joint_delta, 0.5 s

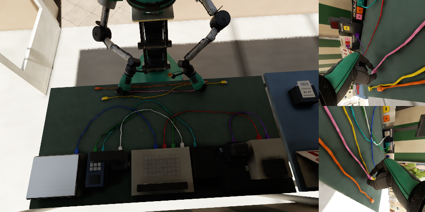R joints 32 28 -44 98 -13 -91 24, 531 -246 28, -1 -65 -76, 100 -1 -1, 2, tips 15 34 125, 16 60 126, 6 43 74, -10 40 66, -21 39 60. L joints 65 40 -83 90 16 -91 53, 552 282 30, -10 63 -77, -99 -17 -1, 1, tips 15 -34 124, 16 -58 126, 7 -44 71, -10 -40 63, -21 -40 56. Torso joints 288. Base. Camera 1085 -15 1099, -37 1 -93, 7 100 -2

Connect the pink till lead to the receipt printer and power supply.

R486600531639613577372498t500509497i501494498m500500494r500500495l501501495 L527626504666509609373499t500494498i501506498m500500495r500499496l500499496 B500500500
